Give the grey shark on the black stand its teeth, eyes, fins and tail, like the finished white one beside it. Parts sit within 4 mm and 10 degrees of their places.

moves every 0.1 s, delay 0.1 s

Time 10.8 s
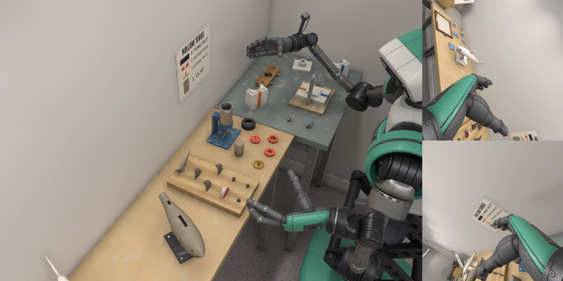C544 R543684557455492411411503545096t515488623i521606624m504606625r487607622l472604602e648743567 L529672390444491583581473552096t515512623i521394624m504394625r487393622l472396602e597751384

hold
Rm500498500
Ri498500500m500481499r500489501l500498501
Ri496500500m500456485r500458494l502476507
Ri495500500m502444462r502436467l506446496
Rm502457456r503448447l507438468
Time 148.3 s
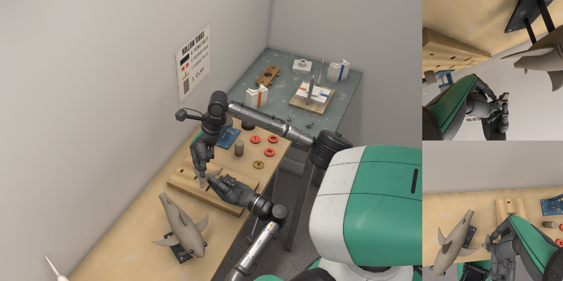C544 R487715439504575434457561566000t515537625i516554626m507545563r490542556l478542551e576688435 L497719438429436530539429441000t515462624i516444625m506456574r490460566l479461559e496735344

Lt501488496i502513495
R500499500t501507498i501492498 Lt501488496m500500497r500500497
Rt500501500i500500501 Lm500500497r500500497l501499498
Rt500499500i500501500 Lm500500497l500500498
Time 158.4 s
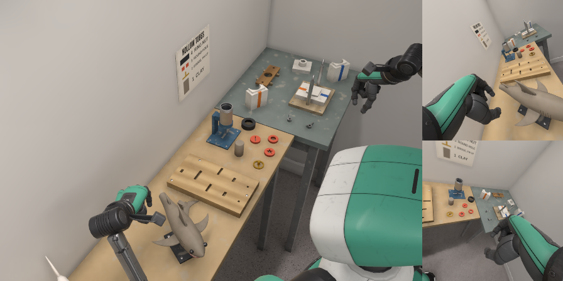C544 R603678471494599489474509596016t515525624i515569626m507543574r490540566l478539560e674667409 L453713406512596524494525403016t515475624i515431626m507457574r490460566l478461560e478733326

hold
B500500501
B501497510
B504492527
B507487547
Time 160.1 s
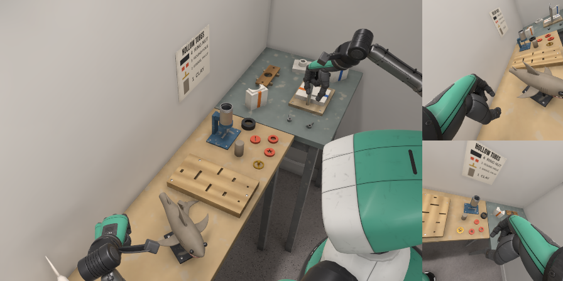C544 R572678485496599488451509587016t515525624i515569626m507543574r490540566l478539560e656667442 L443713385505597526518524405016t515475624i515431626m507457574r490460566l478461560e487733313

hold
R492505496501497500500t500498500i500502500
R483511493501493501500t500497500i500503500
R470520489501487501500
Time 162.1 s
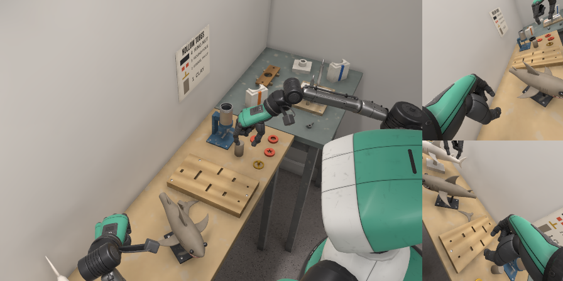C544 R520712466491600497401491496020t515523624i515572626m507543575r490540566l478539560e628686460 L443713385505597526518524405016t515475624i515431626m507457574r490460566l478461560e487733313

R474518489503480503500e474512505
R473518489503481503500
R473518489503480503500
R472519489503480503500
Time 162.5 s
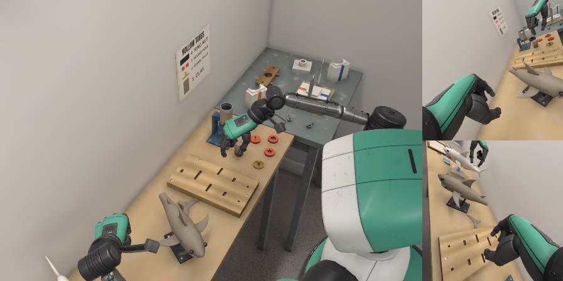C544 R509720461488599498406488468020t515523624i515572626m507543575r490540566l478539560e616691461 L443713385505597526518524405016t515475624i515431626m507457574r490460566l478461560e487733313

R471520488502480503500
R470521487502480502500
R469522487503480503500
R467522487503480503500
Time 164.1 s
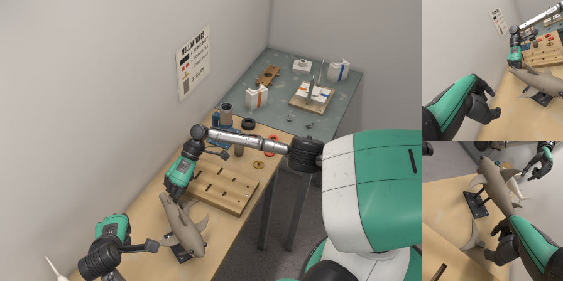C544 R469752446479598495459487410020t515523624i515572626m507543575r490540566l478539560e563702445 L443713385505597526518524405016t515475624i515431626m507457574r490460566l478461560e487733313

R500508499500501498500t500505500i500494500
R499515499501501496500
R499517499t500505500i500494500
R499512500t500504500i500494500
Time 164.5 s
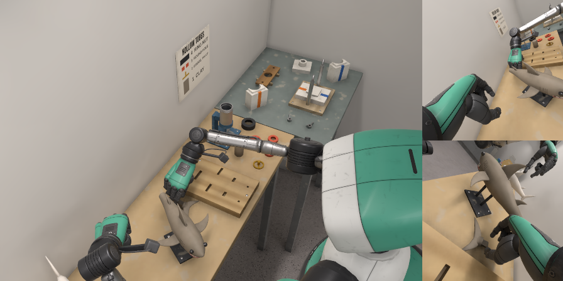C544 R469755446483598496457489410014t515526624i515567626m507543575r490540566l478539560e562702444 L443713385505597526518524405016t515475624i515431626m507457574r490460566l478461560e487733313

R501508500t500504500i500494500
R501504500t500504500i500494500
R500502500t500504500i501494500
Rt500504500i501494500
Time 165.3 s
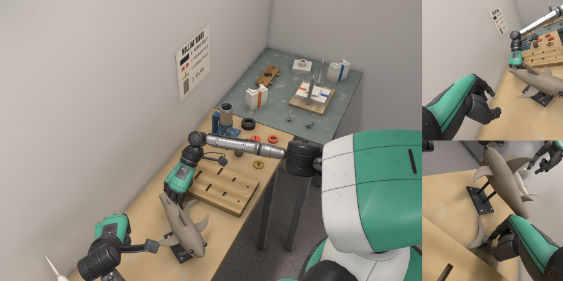C544 R469759446483598496457489410003t515532625i516557626m507543573r490540565l478539559e561703442 L443713385505597526518524405016t515475624i515431626m507457574r490460566l478461560e487733313

Rt501516495m500500497
Rt501517494m500500497r500500497l501501497
Rm500500497r500500497
R500499500t502516495i502484494m500500497l500500498 Li500499500
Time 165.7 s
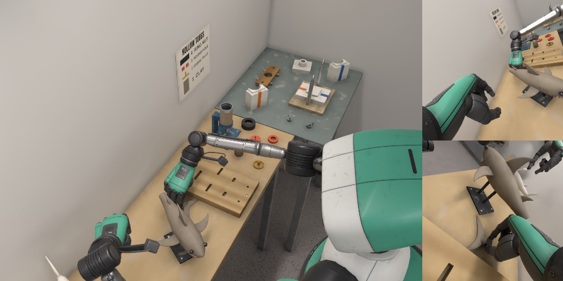C544 R469759446483598496457489410002t515533624i517557626m507544570r491540562l479540556e561703442 L443713385505597526518524405016t515475624i515431626m507457574r490460566l478461560e487733313

R500497500t502515495m500500497r499500497l500500498
R500495500
R501493500m500500497r500501497l500501498
R501490500
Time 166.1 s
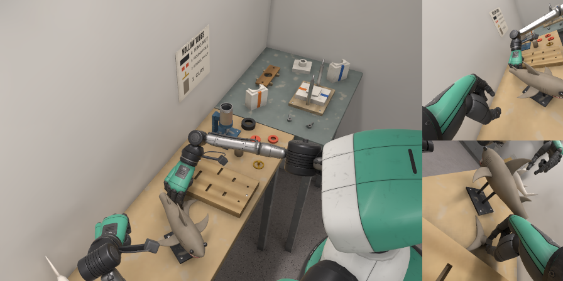C544 R469757446483598496457489410002t515533624i517557626m507544566r490540558l479540553e561702443 L443713385505597526518524405017t515475624i515430626m507457574r490460566l478461560e487733313

R501484500t503515495m500500497r500501498l500501498e504494507
R501478500501502502500e512494513 L502498503500500498500
R504473500502505504500 L504495509499500495500
R508469500504509507500m500501499r500501499l500501499 L507490517498501491500e485487505
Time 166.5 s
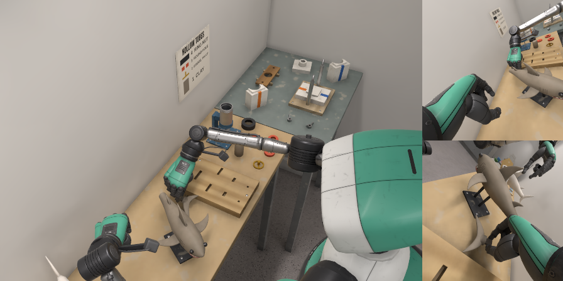C544 R469749446480598498455489411002t516533624i517557626m507544564r490541557l478541552e566701447 L444712386508596525518523405017t515475624i515430626m507457574r490460566l478461560e486732315

R512466499506512510500 L509485523497501487500e477479502
R514467498508514512500 L510482524496501484500e475475503
R513471496508515512500 L509484523496500482500e478476509
R511476496508515512500 L509487523495500481500e482478512
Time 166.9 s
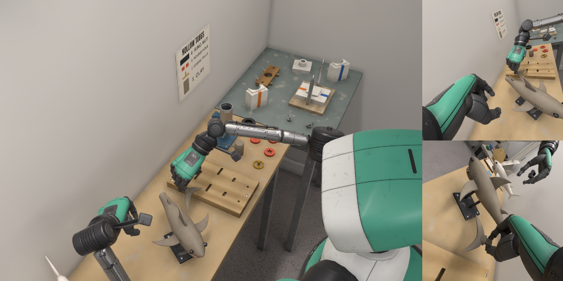C544 R473738447469594511443490419002t516533624i517557626m507545563r490542556l478542551e579701454 L448707394525595520520515403017t515475624i515430626m507457574r490460566l478461560e480726316

R509480495508515512500 L509489523494499481500e485479512
R508481495509514512500 L510490523493498482500e489481515
R508483495509514512500 L510493522492496483500e492484516
R507484495508515511500 L511495523492495484500e494485515
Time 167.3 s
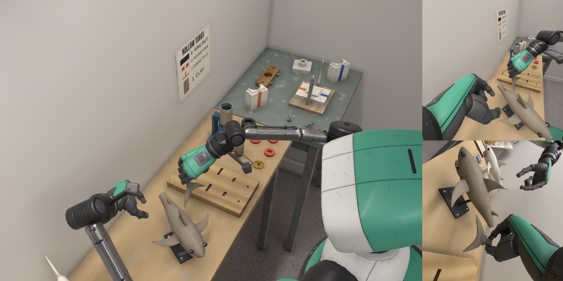C544 R476729446457585532427489432002t516533624i517557626m507545563r490542556l478542551e595700459 L453703404551585512525498403017t515475624i515430626m507457574r490460566l478461560e472715323

R506485494508515511500 L510496524491494484500e495486515
R504484493509515511500 L510498525491493485500e498488518
R504485493510515511500 L511500526491492485500
R503482493510515512500 L512501529491491486500
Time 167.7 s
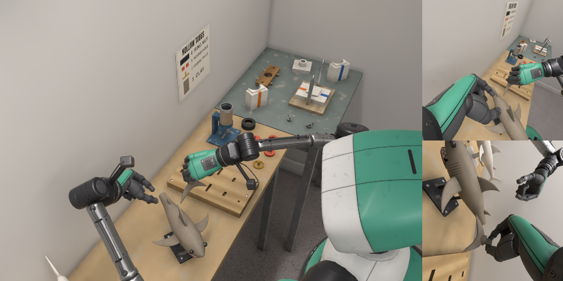C544 R478722444453573550417484447002t516533624i517557626m507545563r490542556l478542551e599703458 L458701414567574507532480407017t515475624i515430626m507457574r490460566l478461560e471710330

R503482491510515512500 L513502532491490486500
R502478488510515511500 L513504534491489487500
R502472487510514510500 L514506536492490489500e505491519
R502471488508512508500 L514508531494491491500e503492513
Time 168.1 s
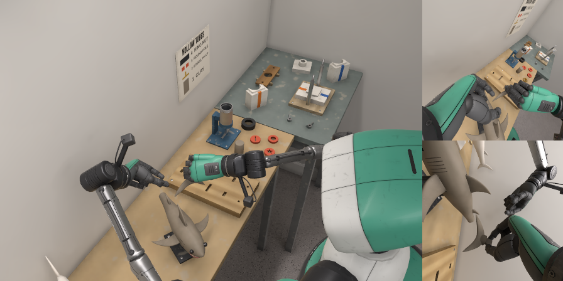C544 R479715441455560566411478460002t516533624i517557626m507545563r490542556l478542551e597708456 L463702425577563509539464415017t515475624i515430626m507457574r490460566l478461560e473708337

R503474490506509506500t503516495r499501500 L513508521496493493500e502498505
R503482494504505504500 L510507511498496496500e500501500
R502492497 L505504504499498498500
hold
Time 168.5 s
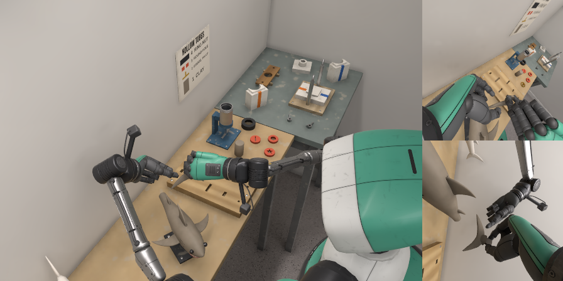C544 R480705438458551575409473467003t516533624i517557626m507545563r490543556l478542551e591710454 L468705433581557512542457420017t515475624i515430626m507457574r490460566l478461560e474706340

hold
hold
L506508500499498500500t500497500i499503500
L512515501499496499500t500495500i500505500
L517517502499496499500t500495500i500505500
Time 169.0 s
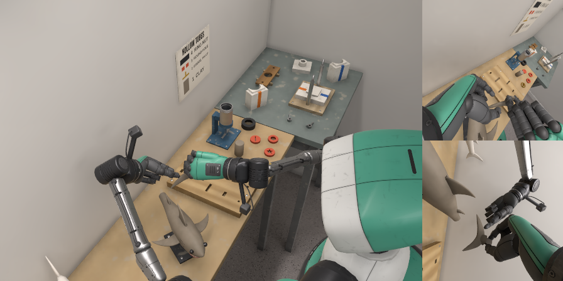C544 R480705438458551575409473467003t516533624i517557626m507545563r490543556l478542551e591710454 L470708433582556514544456422014t515473624i515432626m507457574r490460566l478461560e475709339

L516513503t500495500i500506500
L512508502t500496500i500505500
L507504501t500496500i500505500
Lt500496500i501506500
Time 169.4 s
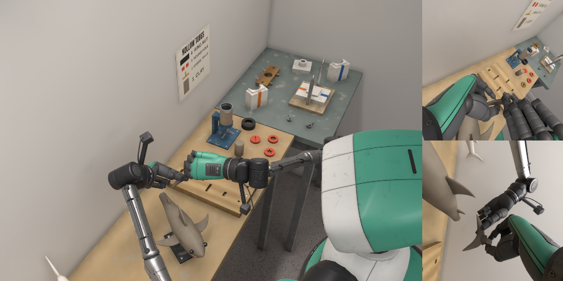C544 R480705438458551575409473467003t516533624i517557626m507545563r490543556l478542551e591710454 L475712434581556515545455423005t515468624i515438626m507457574r490460566l478461560e477713338

L501500500t500496500i501506500
Lt500496500i501506500
Lt500495500i501506500
Lt500499499i500504499
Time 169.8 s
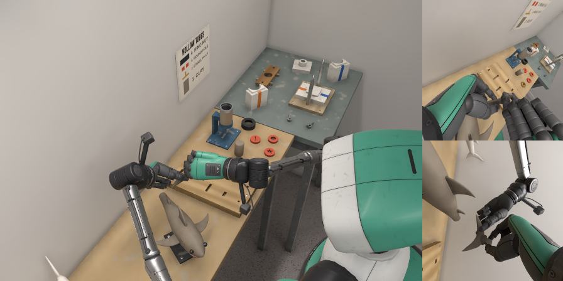C544 R480705438458551575409473467003t516533624i517557626m507545563r490543556l478542551e591710454 L475712434582556515545455423000t515464625i516444627m507457574r490460566l478461560e477713338

Rt504516495 Lt500494498i501507497m500500499r500500499l501500499
Lt501489496i502512495m500500497r500500497l501500497
Lt502484495i502510495
Lm500500497r500500497
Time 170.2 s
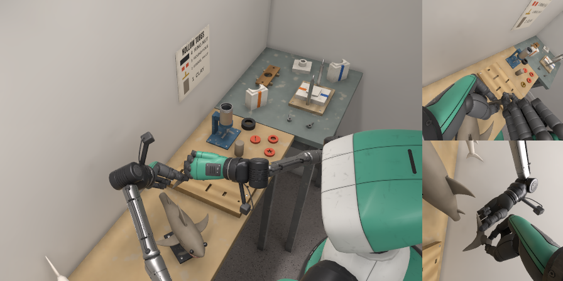C544 R480705438458551575409473467003t517533624i517556626m507545563r490543556l478542551e591710454 L475712434582556515545455423000t515465625i516447626m507457571r490460564l479461558e477713338

Rt501508498i500492497 Lm500500497r500500497l501499497
R500499499t499500500i500499500 Lt501487496i502512495m500500497
Rt500499500i500501500 Lm500500497r500500497
Rt500499500i500502500 Lm500500497r500500497l500500498
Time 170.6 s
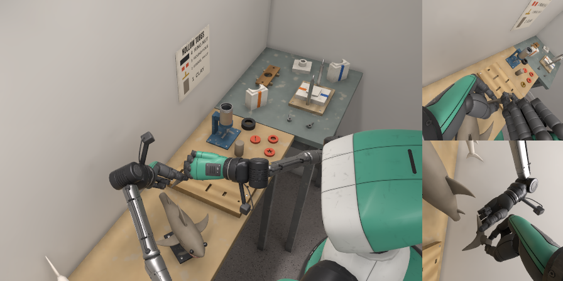C544 R480705438458551575409473467005t516532625i517557626m507545563r490543556l478542551e591710454 L475712434582556515545455423000t515463624i516445626m507457568r490460561l479460555e477713338

Rt500498500i500502500
Rt500498500i500503500 Lm500500497r500499497l500500498
Rt500492500i499510500m500500503r500499504l501498502
Rt500494500m500499504l500499503
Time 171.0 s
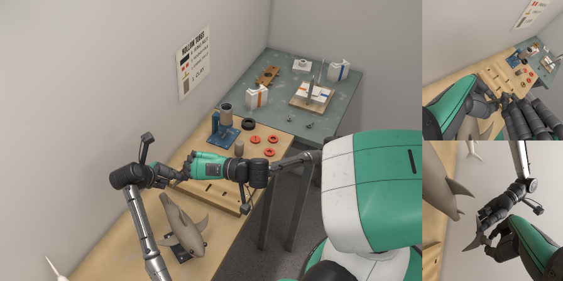C544 R480705438458551575409473467010t516528625i517562626m507545563r490543557l478542551e591710454 L475712434582556515545455423000t515463624i516445626m507457565r490460557l479460553e477713338

R502497496t499497500m500500507r500498507l501498506 Lt502489496m500499498r499499499l500499499
R506493490m499500506l500499503
R510487489500500501500i499500500m499500506r500501503
R512483496500500502500i499499499m500499504r500500502l501499503 Lt502488496m500499499r500498499l500499499
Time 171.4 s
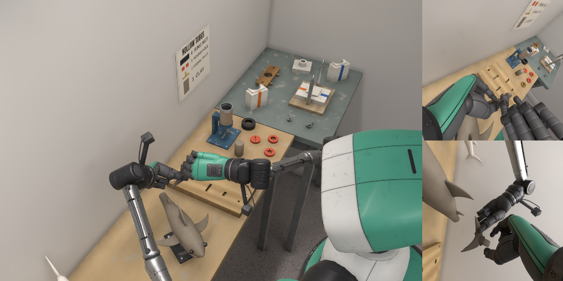C544 R482703435458551575410473467017t515525625i516569626m506544571r490541563l478540556e590710454 L475712434582556515545455423000t515463624i516445626m507456563r490459557l478459552e477713338

R512485514499499504500m500500503r500500502l501499503 L499500501500501501500
R512491536499498506500m500500502 L497502502502504503500
R510500551499498507500r500499501l500500502 L493504505504507505500
R508509556499499509500r500499501 L489506508507511507500
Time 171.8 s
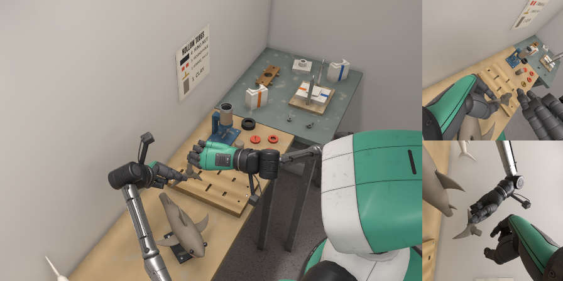C544 R487699446453548574412466466016t515525625i515568625m506543574r490541565l479539559e603707457 L473713435580558512543459419000t515463624i516445626m507455562r490457556l478459551e477712339

R504519554498500510500 L487506509509513509500e496486508
R501528549498502511500 L487507508510515510500e493484505
R496536537499504510500 L488506507510514510500e494485506
R491543522500506509500 L490505506510514510500
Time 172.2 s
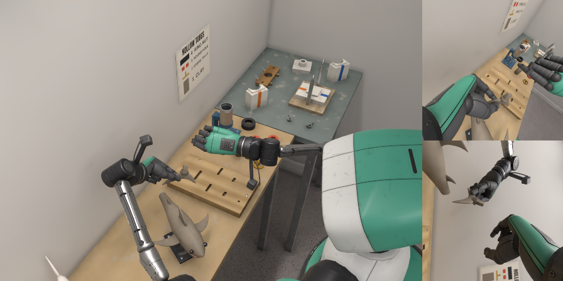C544 R487709466448543574417454469016t515525625i515568625m506543574r490540566l479539560e615710454 L468716438574567505530474408000t515463624i516445626m507455562r490457556l478459551e475706342

R488538510500506507500 L492504507510514510500
R489529502500505505500 L493504506510514510500
R492516499500504503500 L494503506510514511500
R496507499 L495503505511514511500
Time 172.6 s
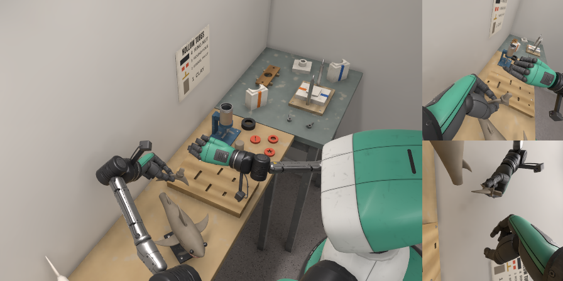C544 R483721468450540577419447474016t515525625i515568625m506543574r490540566l479539560e611722447 L464718440564577500513489401000t515463624i516445626m507455562r490457556l478459551e475702346

L496503505511514511500
L496504505510514510500
L496503505510514511500
L496503505510513511500
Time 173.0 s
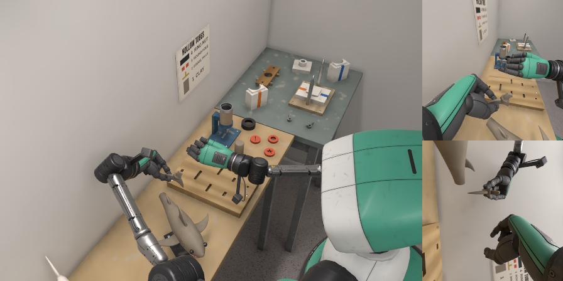C544 R483721468451540577419447475016t515525625i515568625m506543574r490540566l479539560e610722446 L462720442554584499496502400000t515463624i516445626m507455562r490457556l478459551e476699349

L497503505511513511500
L496503504511513511500
L497503504511513512500
L497503505510513512500
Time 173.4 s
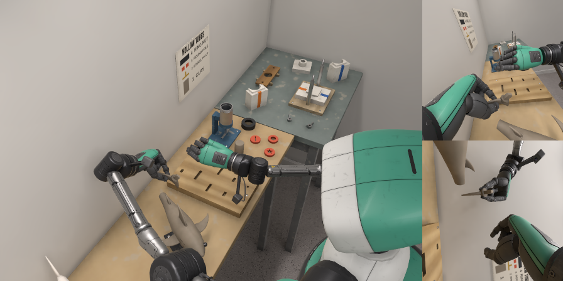C544 R483721468451540577419447475016t515525625i515568625m506543574r490540566l479539560e610722446 L460722444539592504474515405000t515463624i516445626m507455562r490457556l478459551e477696352

L497504504510513512500
L496504504510512512500
L496504504510512513500
L496504504510512513500
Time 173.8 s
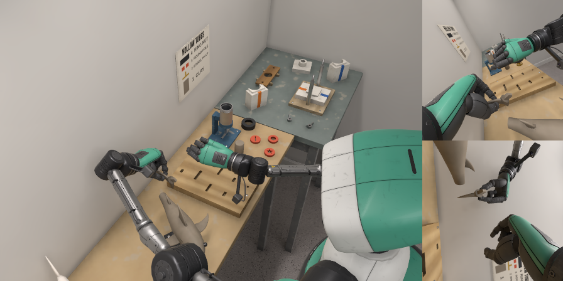C544 R483721468451540577419447475016t515525625i515568625m506543574r490540566l479539560e610722446 L458724447524596511454521414000t515463624i516445626m507455562r490457556l478459551e478694354

L496504504510512513500
L495505504510512513500
L495505504509512514500
L494506504509511514500
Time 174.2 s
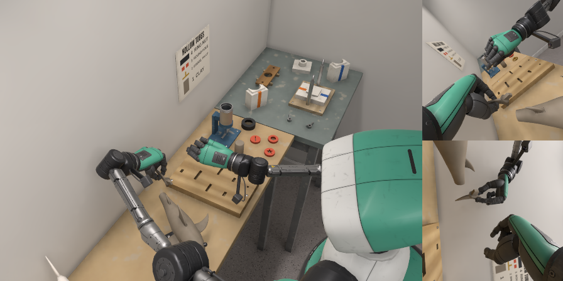C544 R483721468451540577419447475016t515525625i515568625m506543574r490540566l479539560e610722446 L455725448511597520438522425000t515463624i516445626m507455562r490457556l478459551e478694354

L493507503509511514500
L492508502508511515500
L492508501507511515500
L492507500507510514500
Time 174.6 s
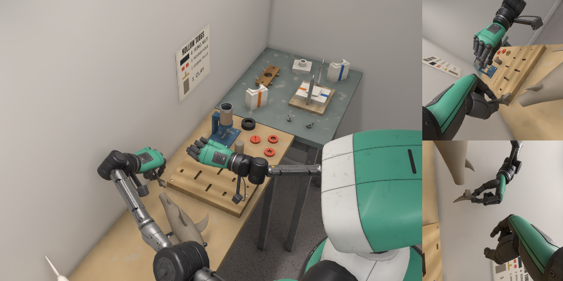C544 R483721468451540577419447475016t515525625i515568625m506543574r490540566l479539560e610722446 L452728450495595530423516438000t515463624i516445626m507455562r490457556l478459551e479694355

L494506498506509511500
L497504496504506508500
L500502496502504505500
L501501497t503488496
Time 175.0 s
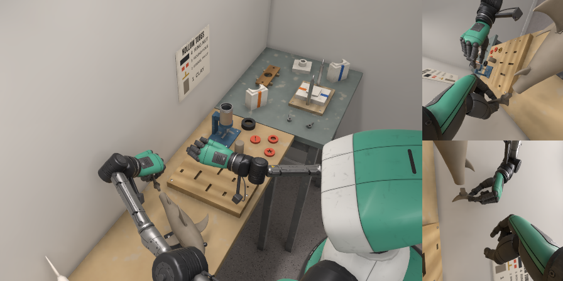C544 R483721468451540577419447475016t515525625i515568625m506543574r490540566l479539560e610722446 L450730449485591538415508448000t515463624i516445626m507455562r490457556l478459551e478697352

hold
hold
L500499500
hold
L501499498500500501500
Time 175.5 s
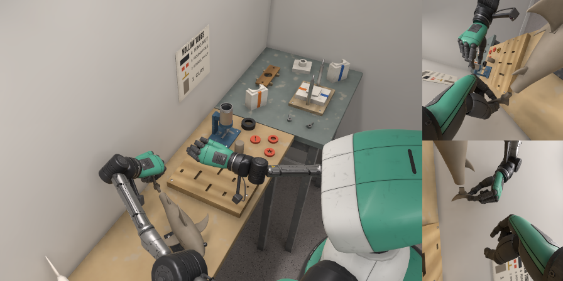C544 R483721468451540577419447475016t515525625i515568625m506543574r490540566l479539560e610722446 L450730449485591538415507449000t516463624i516445626m507455562r490457556l478459551e478698352

L502500497
L503500496500500502500
L503499496499500502500
L503500496499500502500
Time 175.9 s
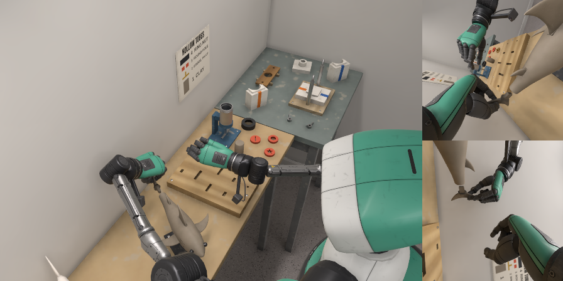C544 R483721468451540577419447475016t515525625i515568625m506543574r490540566l479539560e610722446 L451730448483591538414506449000t516463624i516445626m507455562r490457556l478459551e477700350

L502500496
L502500496500501501500
L502499496e496502494
L502500497e497502494
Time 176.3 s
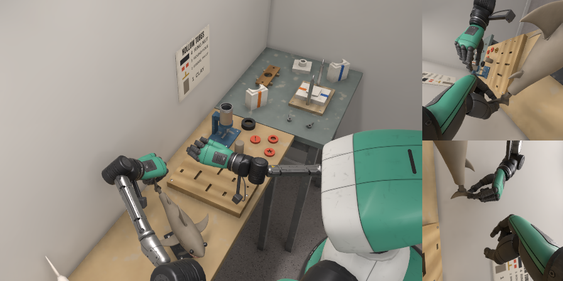C544 R483721468451540577419447475016t515525625i515568625m506543574r490540566l479539560e610722446 L451730447482591537414504449000t516463624i516445626m507455562r490457556l478459551e476702348

L502500497e498502495
L502499497500500500500
L502499497
L502500497
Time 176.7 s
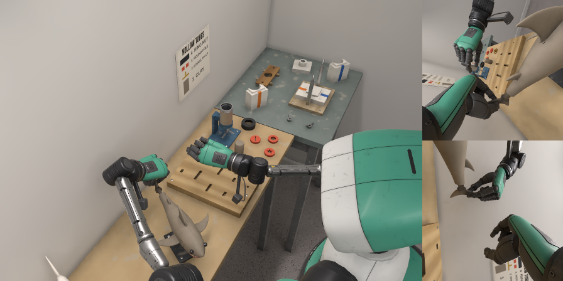C544 R483721468451540577419447475016t515525625i515568625m506543574r490540566l479539560e610722446 L452730446482591537414504449000t516463624i516445626m507455562r490457556l478459551e476703346

L502500497
hold
L500499499
hold
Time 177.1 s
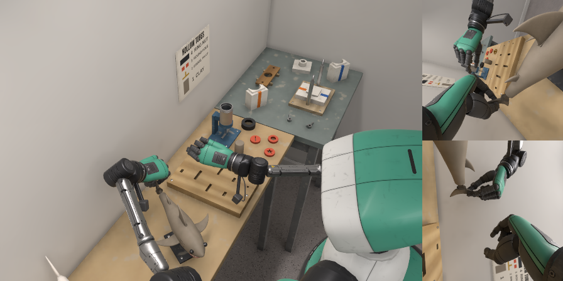C544 R483721468451540577419447475016t515525625i515568625m506543574r490540566l479539560e610722446 L453730445482591537414504449000t516463624i516445626m507455562r490457556l478459551e475704345

hold
hold
L501500499
L502500497
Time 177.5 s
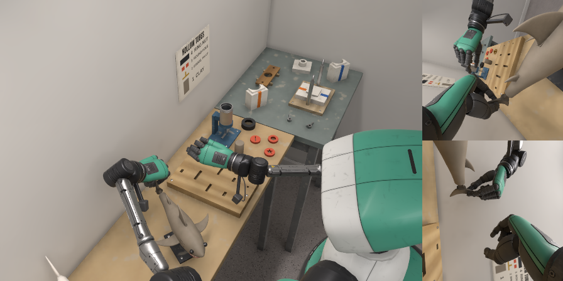C544 R483721468451540577419447475016t515525625i515568625m506543574r490540566l479539560e610722446 L453730445482591537414504449000t516463624i516445626m507455562r490457556l478459551e475704345

L503500495
L503499494
L503499494
L502499495
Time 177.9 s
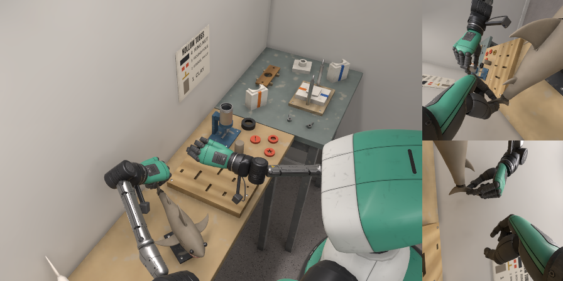C544 R483721468451540577419447475016t515525625i515568625m506543574r490540566l479539560e610722446 L454730443482591537414504449000t516463624i516445626m507455562r490457556l478459551e475706342

L502500496
L502500496
L502500496
L502499497
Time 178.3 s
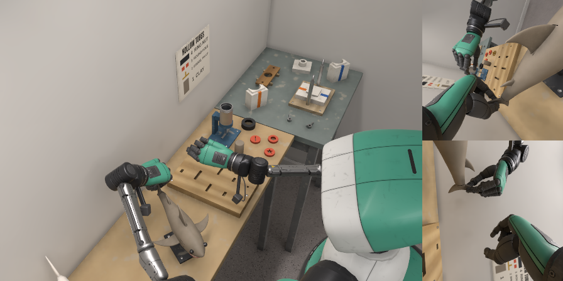C544 R483721468451540577419447475016t515525625i515568625m506543574r490540566l479539560e610722446 L455731441482591538414504449000t516463624i516445626m507455562r490457556l478459551e475707341

L501499498
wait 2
Lt501494498i501507498
L500500498t501500500i500501500
Lt500501500i500499500
